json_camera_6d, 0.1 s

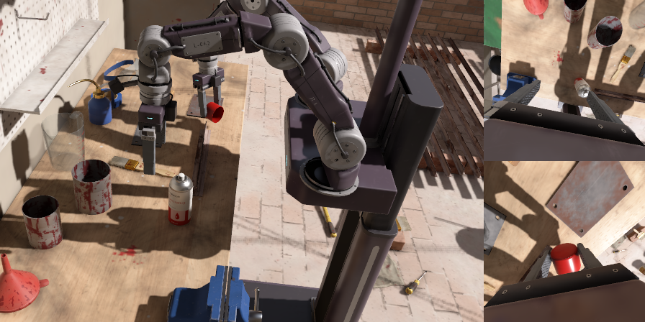R -112 -184 1722, 2 86 51, 64 -40 65, 61. L -198 -18 1098, -11 79 60, 6 -60 80, 110. Camera 1846, 11 -79 -60
{"right": {"position": [-0.112, -0.184, 1.722], "rotation": [-0.767, -0.315, 0.559, 0.641, -0.402, 0.653], "gripper": 0.061}, "left": {"position": [-0.198, -0.018, 1.098], "rotation": [-0.992, -0.121, -0.019, 0.057, -0.598, 0.799], "gripper": 0.110}}

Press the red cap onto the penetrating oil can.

{"right": {"position": [-0.127, -0.205, 1.693], "rotation": [-0.836, -0.297, 0.461, 0.545, -0.367, 0.754], "gripper": 0.058}, "left": {"position": [-0.199, -0.018, 1.098], "rotation": [-0.992, -0.122, -0.020, 0.057, -0.599, 0.799], "gripper": 0.110}}
